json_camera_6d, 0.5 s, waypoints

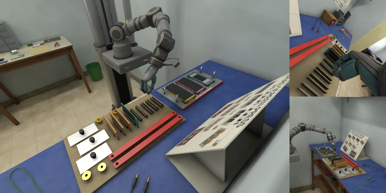R 20 -23 626, 6 80 59, -80 39 -46, 0, tips 13 34 102, 19 47 104, 5 47 103. Base. Camera 1288, -9 -76 -64
{"arm": {"position": [0.020, -0.023, 0.626], "rotation": [0.601, 0.449, -0.661, -0.797, 0.394, -0.457], "gripper": 0.000, "thumb": [0.013, 0.034, 0.102], "index": [0.019, 0.047, 0.104], "middle": [0.005, 0.047, 0.103]}, "base": [0.000, 0.000, 0.000]}

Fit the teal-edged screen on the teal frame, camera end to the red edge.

{"arm": {"position": [-0.073, 0.040, 0.592], "rotation": [0.605, 0.472, -0.642, -0.787, 0.234, -0.570], "gripper": 0.012, "thumb": [0.013, 0.027, 0.104], "index": [0.020, 0.052, 0.105], "middle": [0.006, 0.052, 0.105]}, "base": [0.000, 0.000, 0.000]}
